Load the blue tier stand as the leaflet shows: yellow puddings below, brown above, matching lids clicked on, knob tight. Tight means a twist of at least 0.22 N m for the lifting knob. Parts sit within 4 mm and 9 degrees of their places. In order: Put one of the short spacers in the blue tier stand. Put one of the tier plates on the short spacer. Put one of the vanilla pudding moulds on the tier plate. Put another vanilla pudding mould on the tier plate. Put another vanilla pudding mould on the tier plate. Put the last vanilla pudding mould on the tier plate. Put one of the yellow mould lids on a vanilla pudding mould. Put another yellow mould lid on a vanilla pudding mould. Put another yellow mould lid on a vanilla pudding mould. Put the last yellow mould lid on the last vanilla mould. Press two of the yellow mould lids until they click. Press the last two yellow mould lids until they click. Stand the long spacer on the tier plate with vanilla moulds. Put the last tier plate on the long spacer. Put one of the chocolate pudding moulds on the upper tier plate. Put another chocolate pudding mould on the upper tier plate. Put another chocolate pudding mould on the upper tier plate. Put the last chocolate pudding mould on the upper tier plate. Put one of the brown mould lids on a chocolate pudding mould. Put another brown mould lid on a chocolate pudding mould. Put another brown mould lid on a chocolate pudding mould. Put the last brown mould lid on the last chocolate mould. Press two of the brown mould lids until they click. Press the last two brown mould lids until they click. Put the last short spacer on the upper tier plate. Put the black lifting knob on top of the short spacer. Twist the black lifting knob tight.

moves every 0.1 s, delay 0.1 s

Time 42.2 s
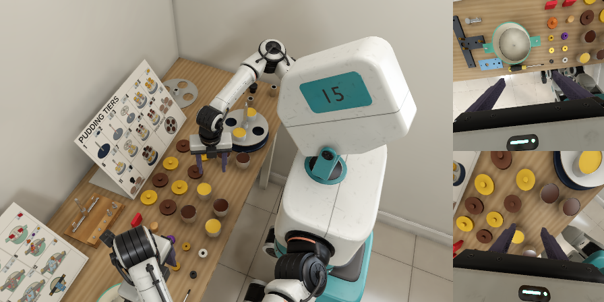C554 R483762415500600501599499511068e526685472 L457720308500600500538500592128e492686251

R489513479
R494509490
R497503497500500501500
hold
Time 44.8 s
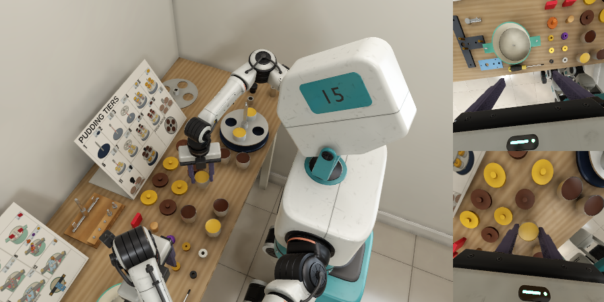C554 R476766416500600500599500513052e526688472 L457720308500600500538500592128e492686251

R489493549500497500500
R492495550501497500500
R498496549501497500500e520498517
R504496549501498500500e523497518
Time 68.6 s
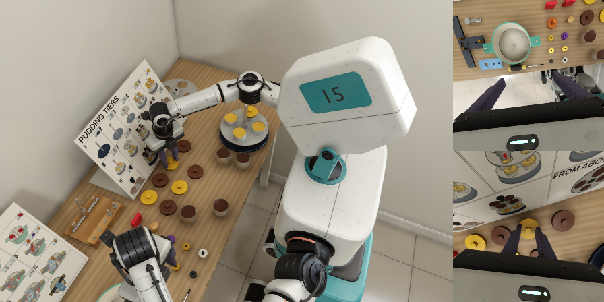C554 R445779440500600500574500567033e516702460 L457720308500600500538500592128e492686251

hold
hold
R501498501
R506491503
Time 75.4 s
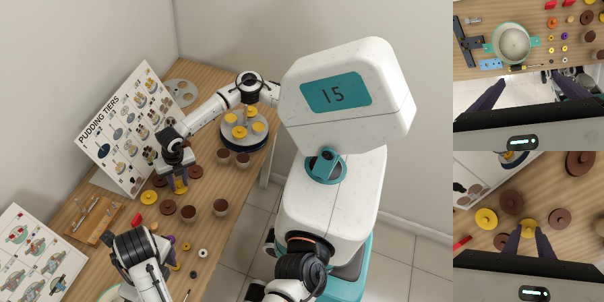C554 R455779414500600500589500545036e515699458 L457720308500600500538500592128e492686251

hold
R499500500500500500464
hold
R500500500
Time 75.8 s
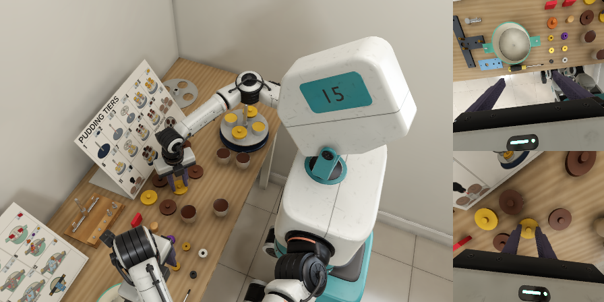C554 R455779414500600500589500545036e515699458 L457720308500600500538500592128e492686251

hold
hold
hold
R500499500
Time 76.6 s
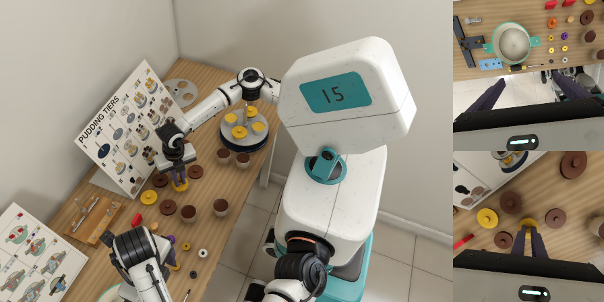C554 R457772417500600500589500545014e517695462 L457720308500600500538500592128e492686251

R521475531
R524481536e527487533
R526486539e529490532
R527490540e532492531
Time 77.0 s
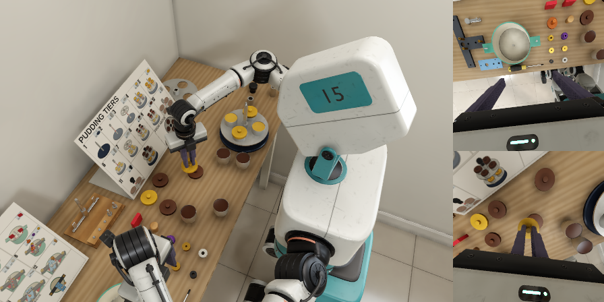C554 R467763433499600500589501545014e529690476 L457720308500600500538500592128e492686251

R527493540
R526494540
R526495541
R527495541
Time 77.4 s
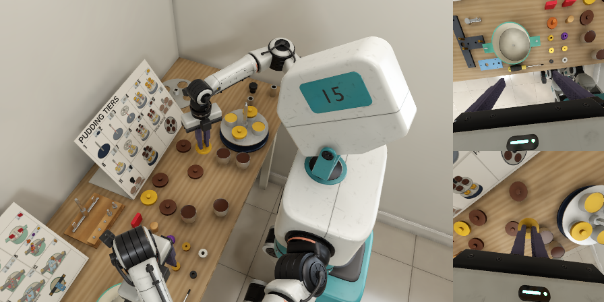C554 R479760451500600500589500545014e545689488 L457720308500600500538500592128e492686251

R527495540
R527496540
R527497541
R526497541
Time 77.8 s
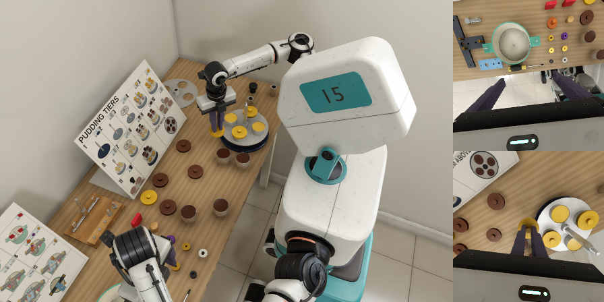C554 R491758469500600500589500545014e562691496 L457720308500600500538500592128e492686251

R525499538e535501509
R523501533
R516504524
R509506515
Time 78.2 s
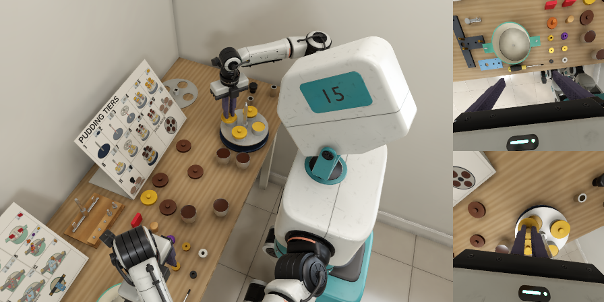C554 R501758483500600500589500545014e575692499 L457720308500600500538500592128e493686251

R504504506
hold
R500500500
hold
hold
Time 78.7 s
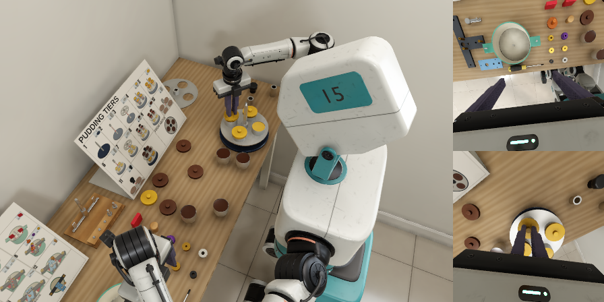C554 R502759485500600500589500545014e576693500 L457720308500600500538500592128e492686251

R499504500
R499508499
R499509499
R500506500
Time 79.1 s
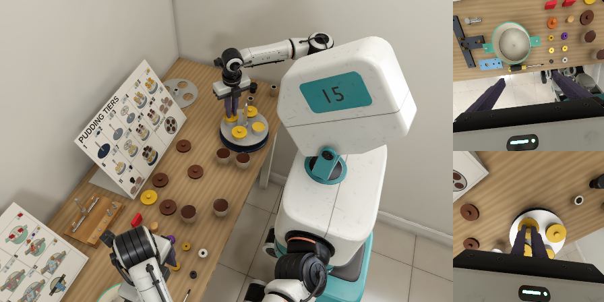C554 R502762485500600500589500545014e575693500 L457720308500600500538500592128e492686251

R500503500
hold
hold
hold
R500500500500500500519
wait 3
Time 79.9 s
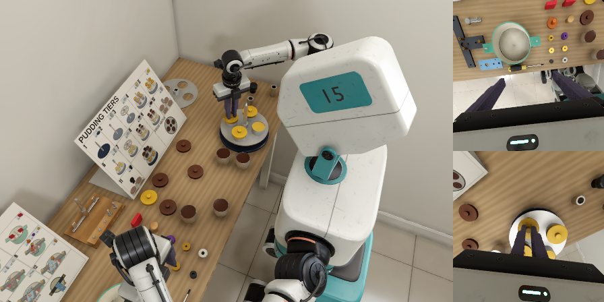C554 R502763485500600500589500545014e575694500 L457720308500600500538500592128e492686251

hold
hold
R499494499500499500500
R497484497500498501500
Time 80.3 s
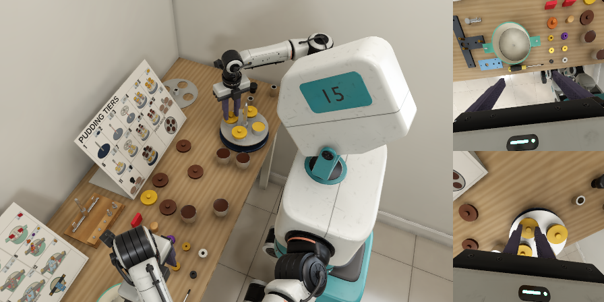C554 R502763485500600500589500545033e575693500 L457720308500600500538500592128e492686251

R490478489500497501500
R480478478501496501500
R472484470502495501500
R469492466502493501500e464489489
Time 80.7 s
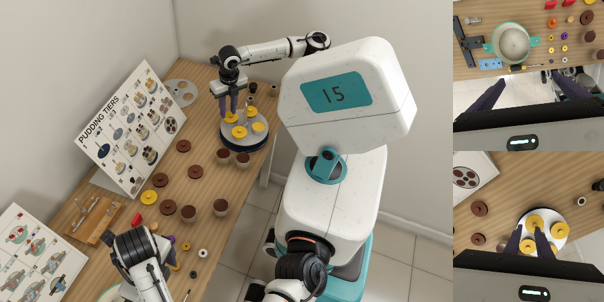C554 R495754478498600501587501550033e566690497 L457720308500600500538500592128e492686251

R469500466502490502503e464491487
R470504467502487503500
R470508467502486504500
R468509465502489503500
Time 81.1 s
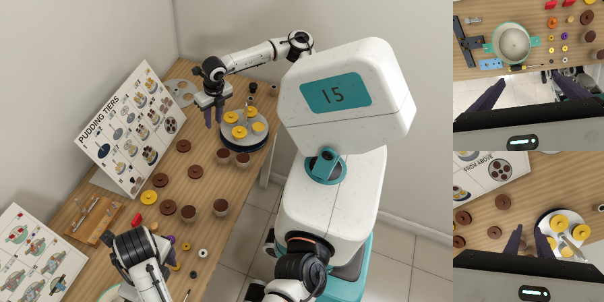C554 R482754463495600504577501564036e551687492 L457720308500600500538500592128e492686251

R466510463502491502500
R465510462502492503500
R466510462501492503500
R466510463501492503500e467501471
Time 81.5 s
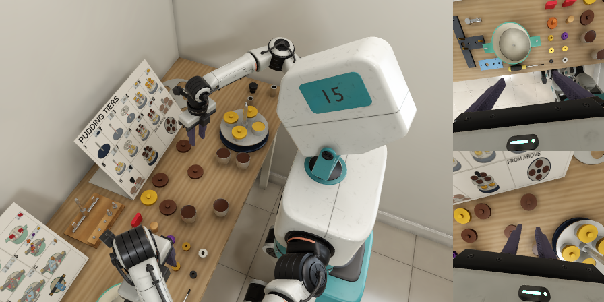C554 R467758446491599506567501574036e534689481 L457720308500600500538500592128e492686251

R466510463501492503500
R466510463502492502500
R467510463502490503500
R468509465503486504500
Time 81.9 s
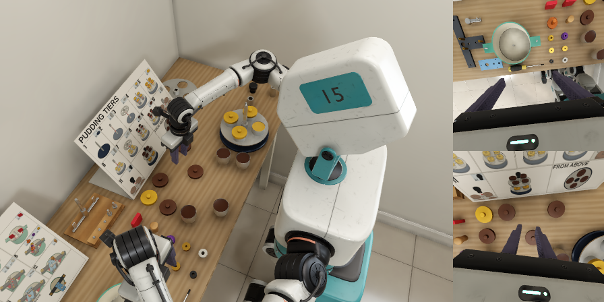C554 R452763429488599507557501582036e520691465 L457720308500600500538500592128e492686251

R469510467503486504500
R469510467502490503500
R470512467501494503500
R471513468500497502500
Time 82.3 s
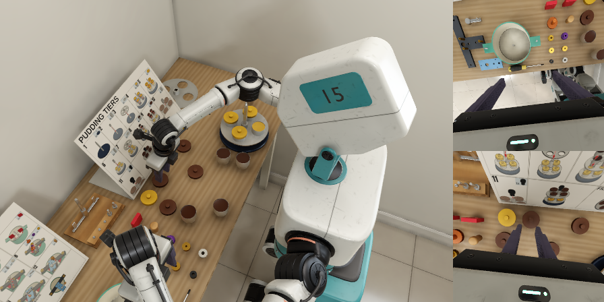C554 R438768414483598508542500591036e511695448 L457720308500600500538500592128e492686251

R476513474500498501500
R484512483
R491509492
hold
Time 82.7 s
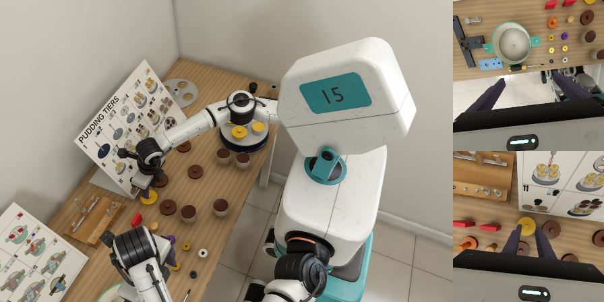C554 R429773404482598508539500592036e507700433 L457720308500600500538500592128e492686251

hold
hold
hold
R500506500
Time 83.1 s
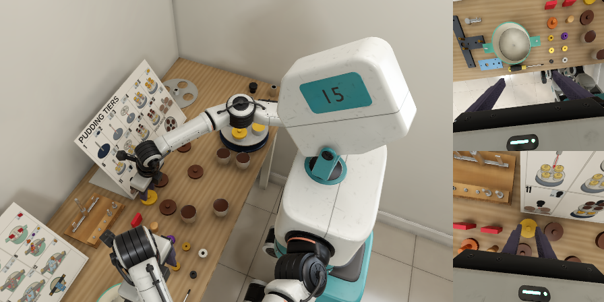C554 R429774404481598508540500592036e508700434 L457720308500600500538500592128e492686251

R500512500
R500513500
R500510500
R500506500
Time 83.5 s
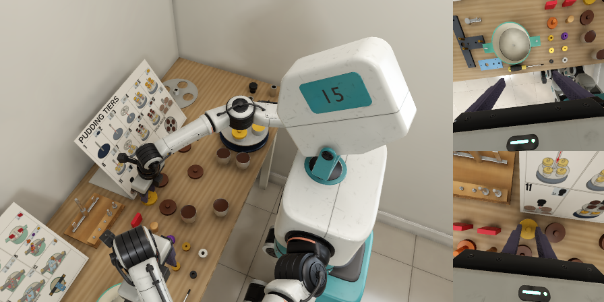C554 R429778404481598508540500592036e507703433 L457720308500600500538500592128e492686251

hold
hold
R500499500500500500464
hold
R500500500
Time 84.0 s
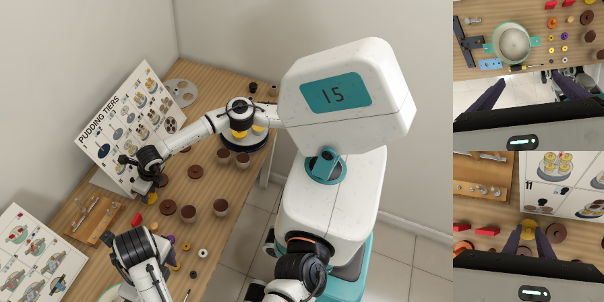C554 R429779404481598508540500592036e507703433 L457720308500600500538500592128e492686251

hold
hold
hold
R500498500
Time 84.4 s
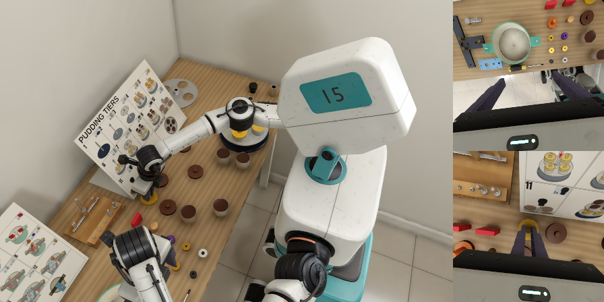C554 R429779404481598508540500592014e507703433 L457720308500600500538500592128e492686251

R502490501
R506479503500501500500
R517472507500502500500
R528470512500503500500
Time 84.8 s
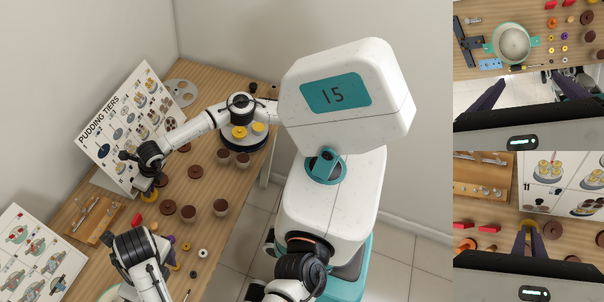C554 R432771405481598508541500591014e509698439 L457720308500600500538500592128e492686251

R538474517500505500500
R543481519500506499500
R546487520500506498500
R547491520500507498500
